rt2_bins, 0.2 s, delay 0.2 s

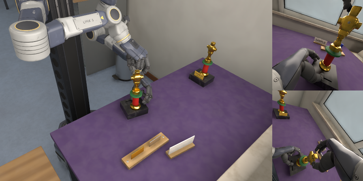R 439 -5 259, -1 -1 -100, 93 37 -1, 37, tips 15 21 124, 24 73 125, 6 73 126, -10 41 63, -22 40 56. L 428 33 51, 25 -79 -56, -97 -23 -12, 52, tips 15 -14 124, 24 -80 126, 6 -80 125, -10 -40 66, -21 -39 60. Base. Camera 910 -579 774, -48 59 -65, 75 66 5

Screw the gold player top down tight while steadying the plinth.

0 128 128 128 128 129 188 156 128 128 128 128 128 128 128 128 128 128 128 129 127 128 129 128 128 128 128 128 128 110 128 128 128 128 128 128 128 128 128 128 128 128 128 128 128 128 128 128
